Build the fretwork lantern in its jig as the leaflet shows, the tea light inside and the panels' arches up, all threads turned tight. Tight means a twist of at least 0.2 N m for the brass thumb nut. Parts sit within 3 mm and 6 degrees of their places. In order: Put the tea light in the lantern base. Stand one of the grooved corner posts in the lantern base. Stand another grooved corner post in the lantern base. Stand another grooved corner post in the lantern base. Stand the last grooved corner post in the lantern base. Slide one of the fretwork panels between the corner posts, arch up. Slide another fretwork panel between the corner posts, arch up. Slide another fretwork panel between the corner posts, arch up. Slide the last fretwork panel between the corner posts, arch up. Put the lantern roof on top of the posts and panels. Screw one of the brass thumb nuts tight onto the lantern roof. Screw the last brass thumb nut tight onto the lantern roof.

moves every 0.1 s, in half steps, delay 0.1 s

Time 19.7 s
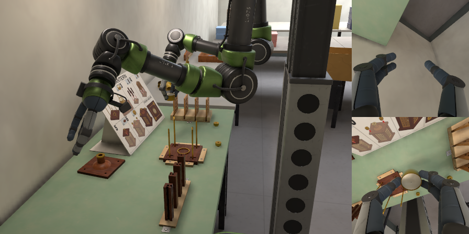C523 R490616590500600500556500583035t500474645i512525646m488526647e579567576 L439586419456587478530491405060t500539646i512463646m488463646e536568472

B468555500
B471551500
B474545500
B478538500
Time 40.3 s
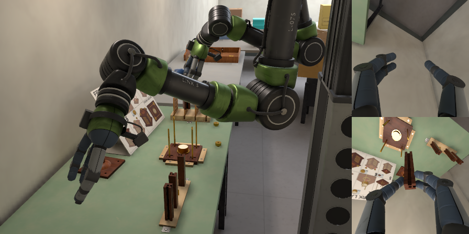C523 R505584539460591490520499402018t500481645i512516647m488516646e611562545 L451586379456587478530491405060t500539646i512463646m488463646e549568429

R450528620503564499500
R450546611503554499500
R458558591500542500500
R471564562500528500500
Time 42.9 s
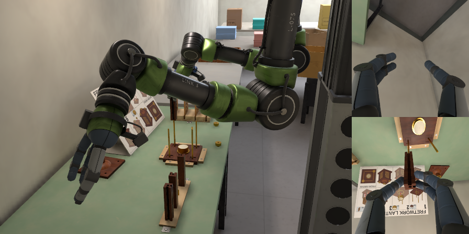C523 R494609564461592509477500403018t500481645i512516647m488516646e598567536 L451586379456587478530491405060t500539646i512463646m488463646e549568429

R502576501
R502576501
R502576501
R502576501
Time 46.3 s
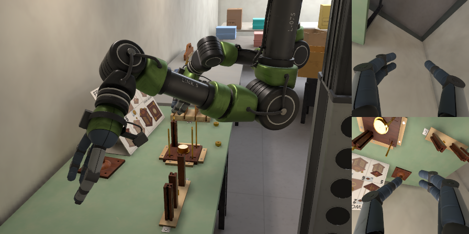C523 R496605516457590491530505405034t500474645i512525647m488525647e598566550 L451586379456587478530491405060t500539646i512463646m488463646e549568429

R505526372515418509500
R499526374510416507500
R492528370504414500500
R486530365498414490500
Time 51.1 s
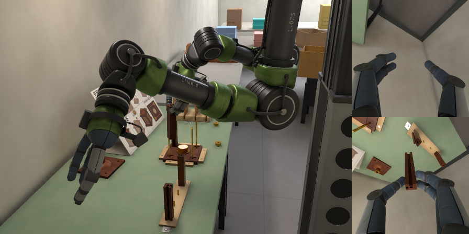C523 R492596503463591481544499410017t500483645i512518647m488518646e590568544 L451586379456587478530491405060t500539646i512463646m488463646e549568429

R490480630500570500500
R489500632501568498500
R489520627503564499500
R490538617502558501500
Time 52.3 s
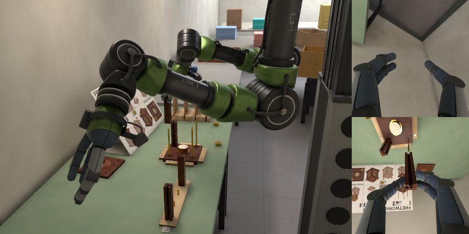C523 R489601542460591509477499403017t500483645i512518647m488518646e589568540 L451586379456587478530491405060t500539646i512463646m488463646e549568429

R502512501498500499500
R501524503496498498500
R501534503
R501534503496498498500
R504530502
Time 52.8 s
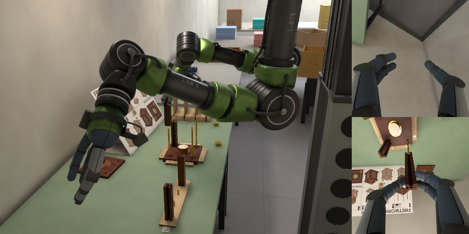C523 R489604542461592507477498403017t500483645i512518647m488518646e590568539 L451586379456587478530491405060t500539646i512463646m488463646e549568429

R504526502
R504518502
hold
hold
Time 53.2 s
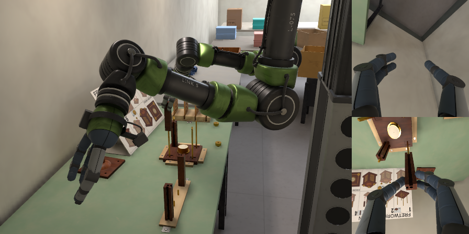C523 R489609542461592506478497403017t500483645i512518647m488518646e590568540 L451586379456587478530491405060t500539646i512463646m488463646e549568429

hold
hold
R503522499
R503546499
R503568499
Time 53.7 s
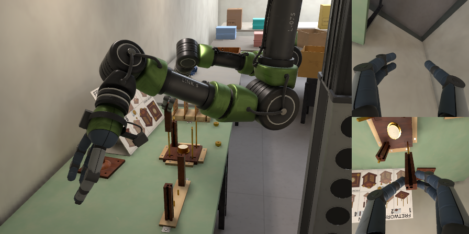C523 R489611542461592506477497403017t500483645i512518647m488518646e591568540 L451586379456587478530491405060t500539646i512463646m488463646e549568429

R502578501
R504582502
R504584502
R504582502
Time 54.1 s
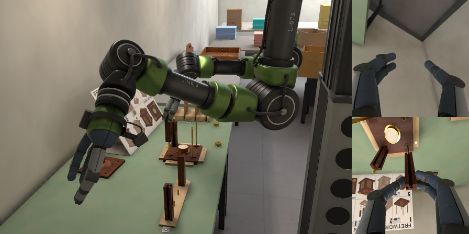C523 R489622542461592506477497403017t500483645i512518647m488518646e591568540 L451586379456587478530491405060t500539646i512463646m488463646e549568429

R502576501
R503562499
R503548499
R503528499
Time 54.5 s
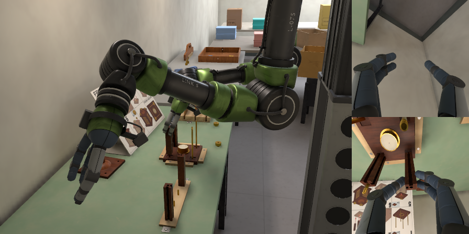C523 R489635542461592506477497403017t500483645i512518647m488518646e590568539 L451586379456587478530491405060t500539646i512463646m488463646e549568429

hold
hold
hold
Rt500505498i500495498m500497499
R502500501t500502500i500498500m500499500
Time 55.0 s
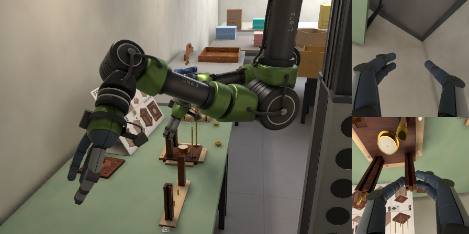C523 R489638542461592506477497403017t500483645i512518646m488518646e589568539 L451586379456587478530491405060t500539646i512463646m488463646e549568429

R502496501t500499500i500501500m500501500
R502490501t500498500i500502500m500502500
R502474501t500497500i500503500m500503500
R503454499t500496500i500504500m500504500
R502432492500496500500t500493500i500505500m500505500
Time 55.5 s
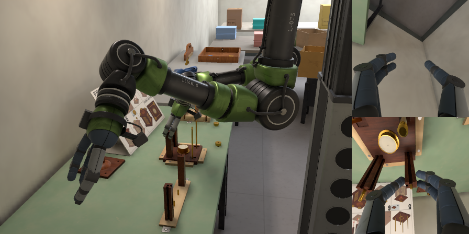C523 R489636542461592506478497403023t500481645i512521647m488521646e589568539 L451586379456587478530491405060t500539646i512463646m488463646e549568429

R501416478502490501500i500504500
R501410450501476503500
R502414419503464504500t500498500
R502428393502452505500
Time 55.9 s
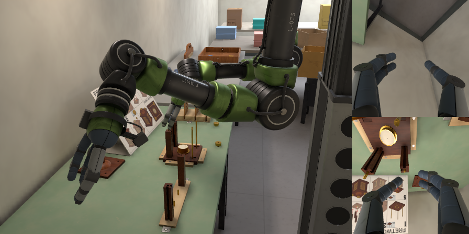C523 R488623537460592504485497401033t500474645i512525647m488525646e591568540 L451586379456587478530491405060t500539646i512463646m488463646e549568429

R500444377502444505500
R501458370502438505500
R501466366504436506500
R505474363506432507500
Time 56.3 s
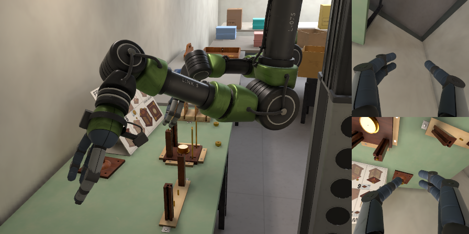C523 R488613514458590491521500402034t500474645i512525647m488525646e591567543 L451586379456587478530491405060t500539646i512463646m488463646e549568429

R505480361507430508500
R505488361509428509500
R505496361509428509500
R505508361506428507500
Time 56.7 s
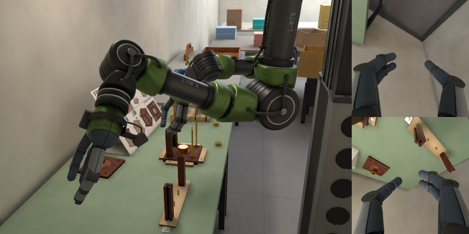C523 R488611494460590481553506415034t500474645i512525647m488525646e588568544 L451586379456587478530491405060t500539646i512463646m488463646e549568429

R505516363503428504500
R502526364499428497500
R498536367499428493500
R497548375497432488500
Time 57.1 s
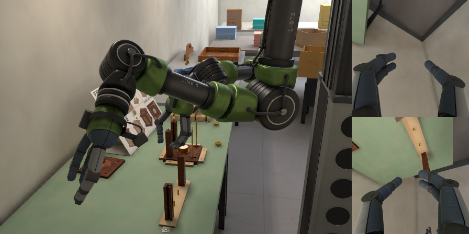C523 R489614471469590469582508443034t500474645i512525647m488525646e583568540 L451586379456587478530491405060t500539646i512463646m488463646e549568429

R494560389499440484500
R494564418500456487500
R498562448500472491500
R500544476498486495500
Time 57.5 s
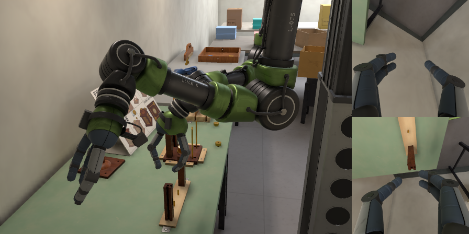C523 R488623454487592462596501472034t500474645i512525647m488525646e574568532 L451586379456587478530491405060t500539646i512463646m488463646e549568429

hold
hold
hold
hold
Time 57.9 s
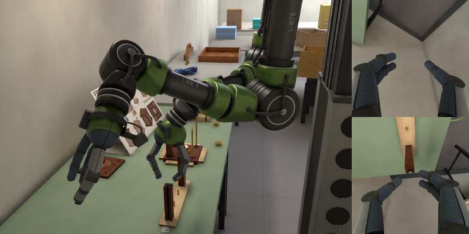C523 R488627452491591461597500476034t500474645i512525647m488525646e572568530 L451586379456587478530491405060t500539646i512463646m488463646e549568429

hold
R502522501
R502546501499498502500
R504560502
R502558501
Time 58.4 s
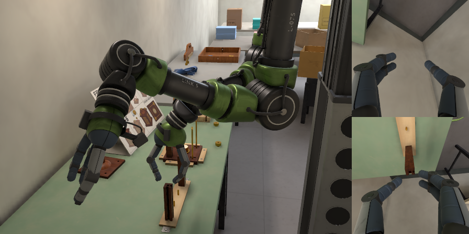C523 R488630451491591461597500476034t500474645i512525647m488525646e572568529 L451586379456587478530491405060t500539646i512463646m488463646e549568429

R501540503
hold
R503508504
hold
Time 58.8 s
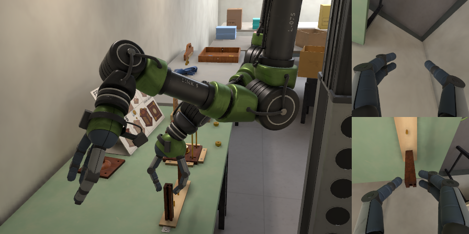C523 R488638451490591460597500476034t500474645i512525647m488525646e571567528 L451586379456587478530491405060t500539646i512463646m488463646e549568429

R504500502
hold
R504498502502500501500t500507501i500495500m500492501
R504500502t500510501m500490501
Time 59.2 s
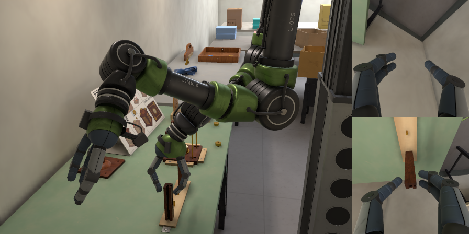C523 R488638452490591460597500476032t500475645i512524647m488524647e571567528 L451586379456587478530491405060t500539646i512463646m488463646e549568429

Rt500505500i500495500m500495500
R504500500t500504500i500495500m500496500
Ri500499499m500498499
Rt500505498i500498499m500495498
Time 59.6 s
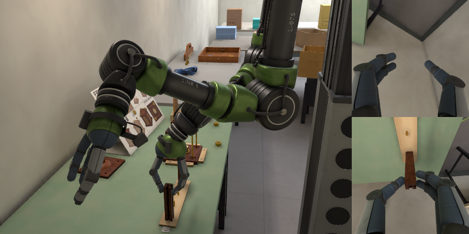C523 R488639451490592461597501476020t500481646i512519647m488518647e571567528 L451586379456587478530491405060t500539646i512463646m488463646e549568429

Rt500508497i500496499m500493498
Rt500508497i500495499m500493498
R502488501
R502468501m500493498
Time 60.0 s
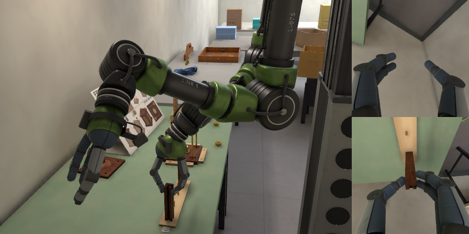C523 R489639451490592461597501476018t500483645i512519646m488517647e571567528 L451586379456587478530491405060t500539646i512463646m488463646e549568429

R502446505500502500500
R506428511501506498500
R512414530500514500500
R521404554500526500500
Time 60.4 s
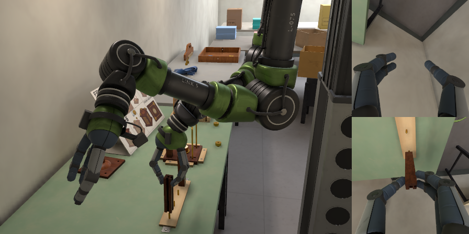C523 R489630452490592461597500475018t500483645i512519646m488517647e572568530 L451586379456587478530491405060t500539646i512463646m488463646e549568429

R529404580500536500500
R534408598500544500500
R537416606500548500500
R535424609500548500500
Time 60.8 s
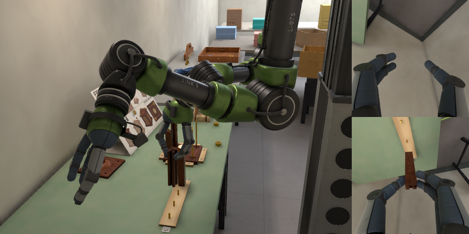C523 R493615465482592464590500456018t500483645i512519646m488517647e579568537 L451586379456587478530491405060t500539646i512463646m488463646e549568429

R534432611500550500500
R533438613500550500500
R534442611500550500500
R534446611500550500500
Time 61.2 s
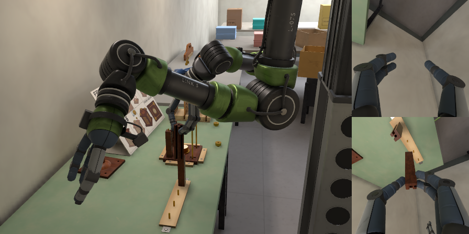C523 R499603485472591471572500431018t500483645i512519646m488517647e590567547 L451586379456587478530491405060t500539646i512463646m488463646e549568429

R533452613502550501500
R532456615502550501500
R532460615500550500500
R532464615500550500500
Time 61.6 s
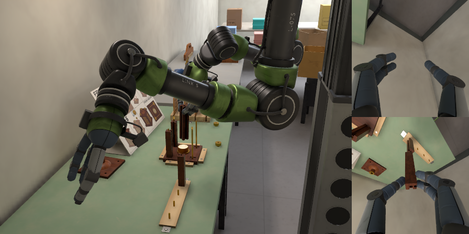C523 R503596501465591478553500415018t500483645i512519646m488517647e596566551 L451586379456587478530491405060t500539646i512463646m488463646e549568429

R532468616500550500500
R532474616503550499500
R531480618502550501500
R533486619502550501500
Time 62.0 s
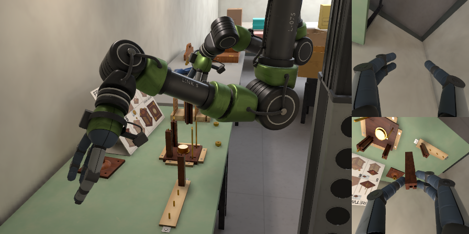C523 R508591521461591488527499404018t500483645i512519646m488517647e605564553 L451586379456587478530491405060t500539646i512463646m488463646e549568429

R531492623500550500500
R532500625500550500500
R530514624500550500500
R529530622502548501500
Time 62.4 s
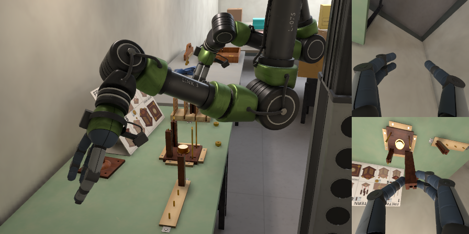C523 R513590541459591499500499400018t500483645i512519646m488517647e614561549 L451586379456587478530491405060t500539646i512463646m488463646e549568429

R525546602502540501500
R519556573502528501500
R511550543500516500500
R506534520
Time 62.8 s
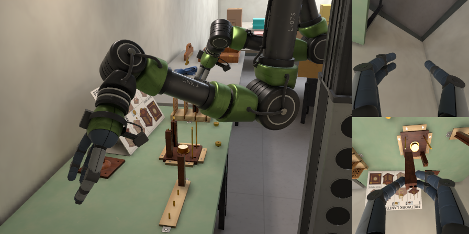C523 R516597557460591508478499402018t500483645i512519646m488517647e620559540 L451586379456587478530491405060t500539646i512463646m488463646e549568429

hold
hold
hold
hold
